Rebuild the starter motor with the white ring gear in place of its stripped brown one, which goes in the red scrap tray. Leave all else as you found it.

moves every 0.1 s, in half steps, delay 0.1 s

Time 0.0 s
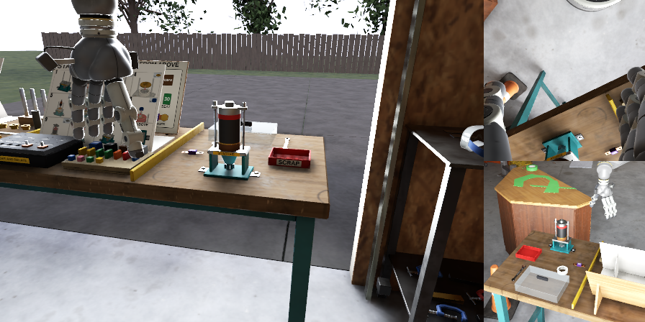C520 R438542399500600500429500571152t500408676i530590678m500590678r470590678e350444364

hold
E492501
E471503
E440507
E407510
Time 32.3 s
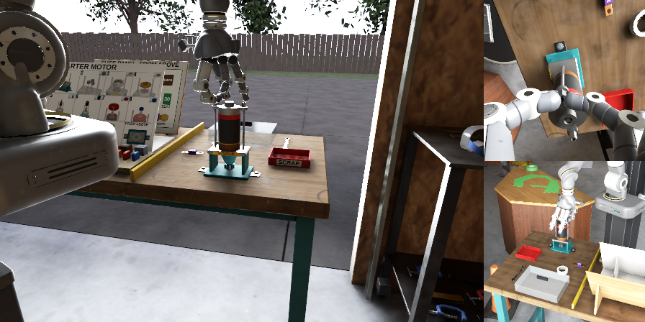C520 R482535458500600500533500594003t500483657i530608669m500510660r470607670e436411390

R501500498500454500500i500492505r500492505
R501502498500454500500i500492504r500493504
R501502498500456500500i500491504
R501502498500456500500
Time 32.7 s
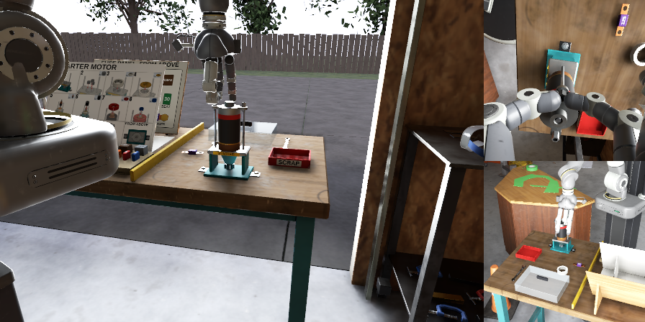C520 R482535458500600500498500600003t500484657i530598674m500510660r470599675e436411390

R501502498500460500500
R501502498500478500500
Ri500499501r500498500
hold
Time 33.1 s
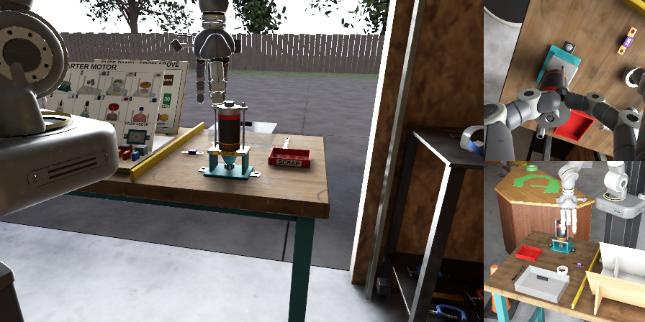C520 R482535458500600501479500598003t500484657i530595676m500510660r470598675e436411390

Rr500498501
Rt500509495m500484490
Rt500503499m500495498
Rt500499500m500501500r500501500
Rt500497500m500502500
Rt500496500m500503500
Rt500495500i500502499m500505500r500501499
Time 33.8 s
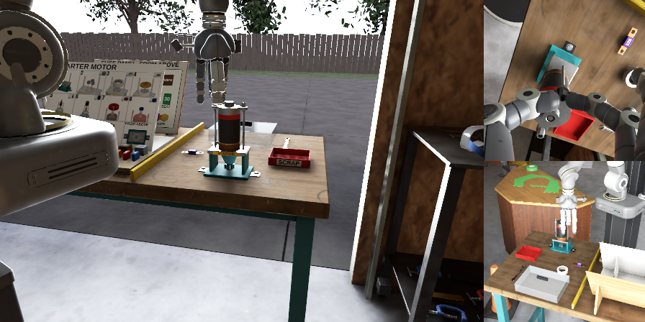C520 R482535458500600500480500598008t500481657i530594676m500512660r470597676e436411390

Rt500493500i500516491m500511500r500513492
Rt500496500i500517491r500516490
Ri500516490m500505500r500516490
Ri500515490r500515489
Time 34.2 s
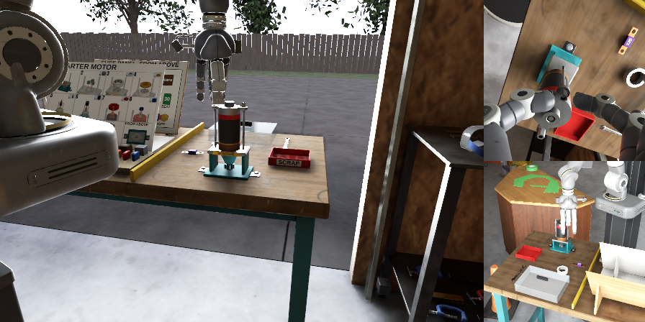C520 R482535458500600500480500598022t500476657i530611668m500522660r470612667e437411390

Rt500500501i500513490r500512491
Rr500508493
Ri500503497
Rr500502498
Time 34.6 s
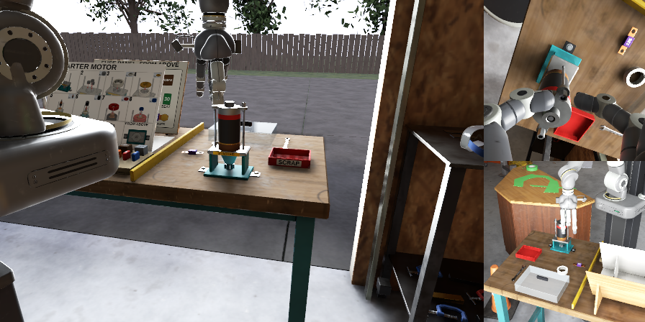C520 R482535458500600500480500598022t500476658i530620661m500522660r470624657e436411390

Ri500503497
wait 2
R500496500i500503497
R500486500i500503497
R500474500i500503497
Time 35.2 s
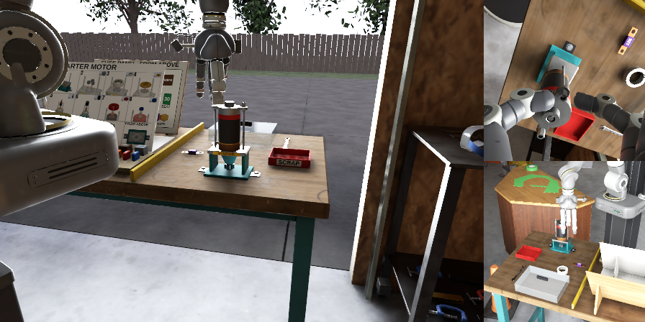C520 R482534458500600501480500598022t500476658i530617663m500522660r470625657e436411389

R500466500i500503497
R500466500i500504496
R500480500
Ri500506495
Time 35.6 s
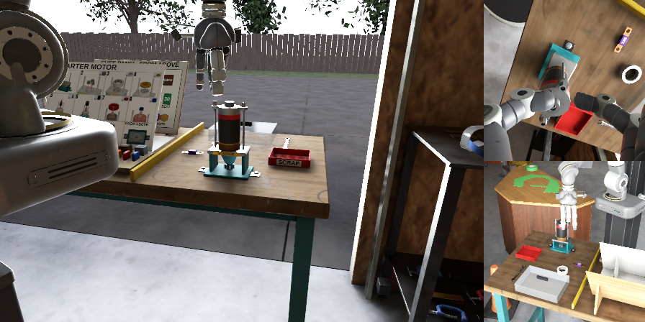C520 R482528458500600501480499598022t500476658i530615665m500522660r470625657e433410387

hold
hold
Rt500499501i500505496m500500501
Rt500491509i500505496m500509509
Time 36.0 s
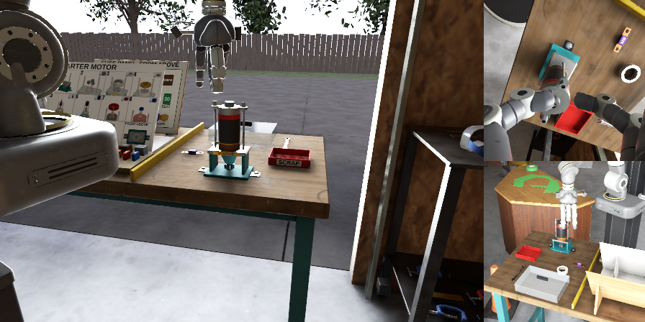C520 R482528458500600501480500598022t500476658i530618663m500522660r470625657e434410387

Rt500471519i500505496m500531519
Rt500446519i500504497m500550518
Rt500442509i500503497m500556508
Rt500461501
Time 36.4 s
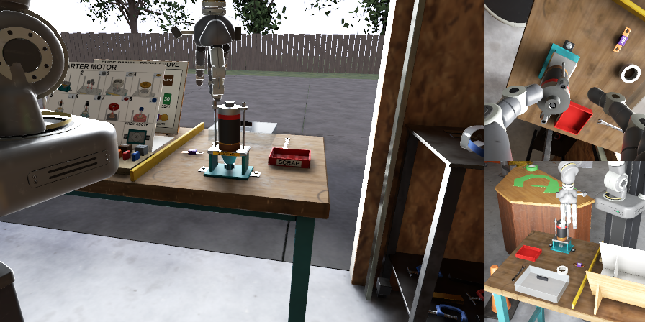C520 R482528458500600500480500598099t500439680i530623658m500561681r470625657e434410387

Rt500481497i500502498m500520497
Rt500491497i500504497
hold
R500496500t500502499i500502498m500495500
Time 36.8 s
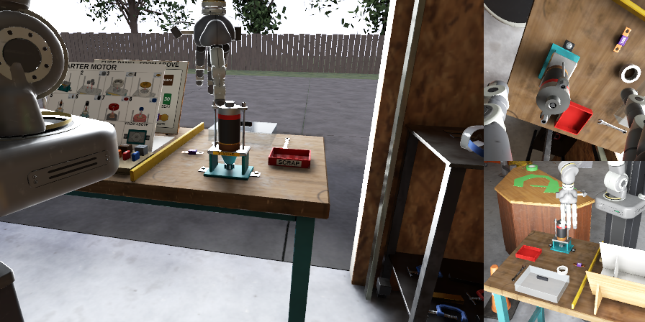C520 R482528458500600500480500598152t500409677i530624657m500591678r470625657e434410387

R500488500t500510499m500488500
R500478500t500510499
R500468500500508500500t500509499m500490499
R502462501500520500500t500508499m500490499
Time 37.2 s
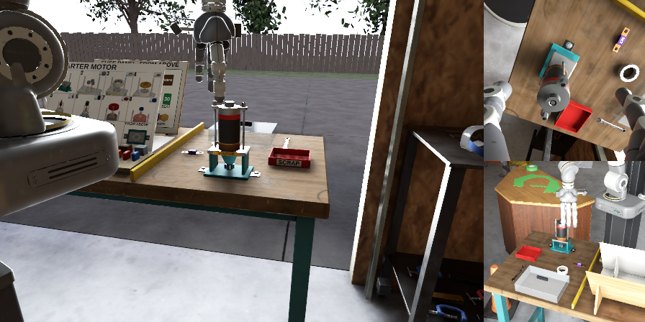C520 R482523458500600501482499598135t500420676i530625657m500578679r470625657e432409385

R500468500499542502500t500507500m500489500
R501482498499564502500t500507500m500488500
R501492498500572500500t500507500m500488500
R500498500500572500500t500507500m500488500
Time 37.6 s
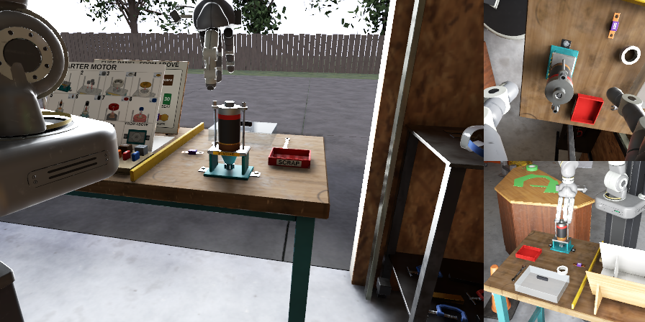C520 R483519458500600500525500597112t500428676i530625657m500563678r470625657e431409384

R499502502500574500500t500507500m500488500
R500502500500574500500t500508500m500488500
R501502498500574500500t500509500m500488500
R500502500500574500500t500510500m500488500
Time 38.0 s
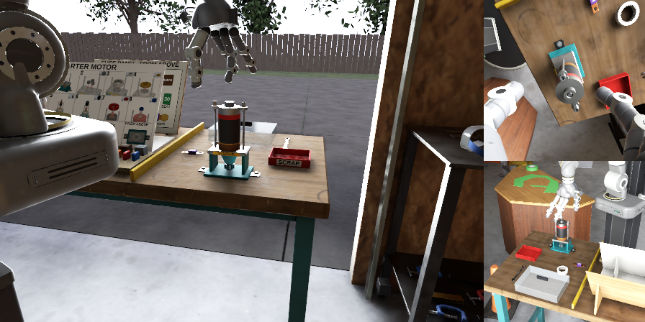C520 R483519458500600500569500572092t500435676i530625657m500550678r470625657e430409384

R499502502500572500500t500510500m500488500
R500502500500572500500t500510500m500488500
R500502497500574500500t500509500m500488500
R498502499500574500500t500510500m500488500
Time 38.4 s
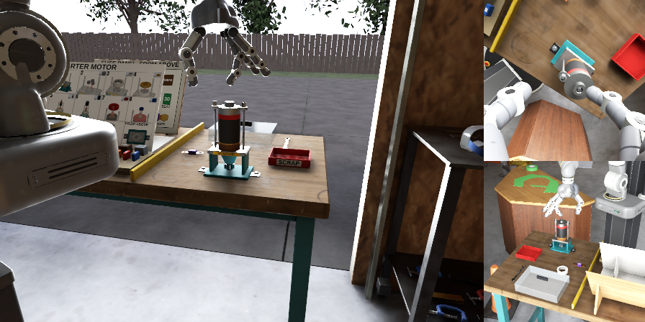C520 R482519458500600500599500516064t500447676i530625657m500534678r470625657e430409385

R500502500500572500500t500511500m500488500
R500502500500572500500t500512500m500488500
R500502500500574500500t500512500m500494500
R500500500500574500500t500513500m500496500
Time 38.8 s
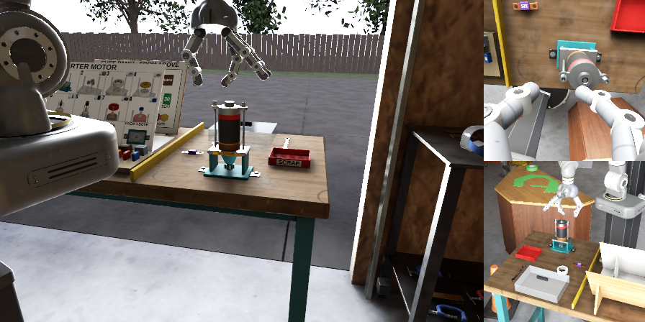C520 R482520458500600500592500460038t500460677i530625657m500521678r470625657e430409385

R500500500500574500500t500513499m500498500
R501502498500572500500t500514499
R500504500500572500500t500502499m500497499
R500508500500572500500t500506498i500496503m500489496r500496503
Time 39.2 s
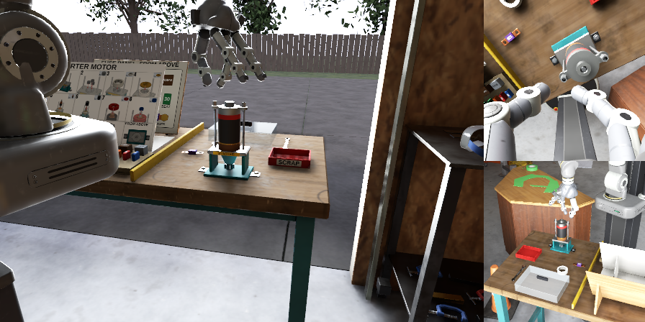C520 R482520458500600500556500417023t500473676i530625657m500519678r470625657e430409385

R500522500500564500500t500504500i500499500m500501500r500500501
R501534498500552500500i500501499m500503501
R498536499500530500500t500503501
R497532500501510498500t500501500i500501500m500498500
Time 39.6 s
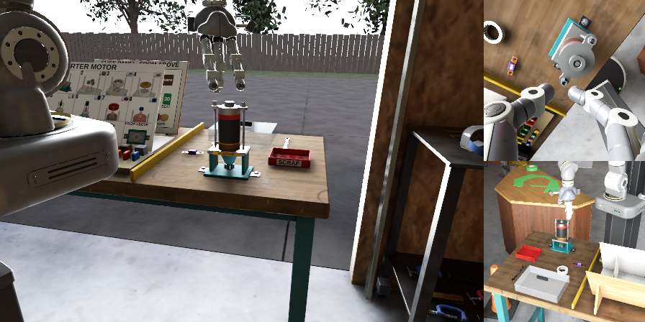C520 R482527458499600500520500402018t500476676i530625656m500518678r470624657e432410388

R500526500t500506498i500495504m500489496r500495504
R501520498t500502500i500499501m500501500r500501500
R501510498r500501499
R500502500500500500500m500507503
